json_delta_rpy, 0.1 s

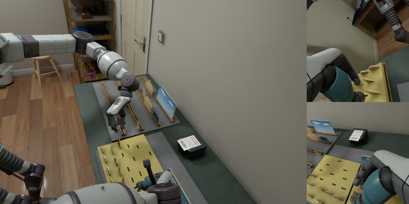R 748 -279 229, -53 39 -75, 82 46 -34, 19, tips 21 38 153, 30 78 154, 6 78 154. L 636 79 143, 18 -37 -91, 73 68 -13, 8, tips 21 -38 153, 23 -79 155, 9 -54 93. Base. Camera 684 -618 881, 13 77 -62, 99 -10 9

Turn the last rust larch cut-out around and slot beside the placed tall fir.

{"left": {"position": {"x": 0.2, "y": 18.1, "z": -0.1}, "rotation": {"roll": 0.4, "pitch": 0.0, "yaw": 8.1}}}
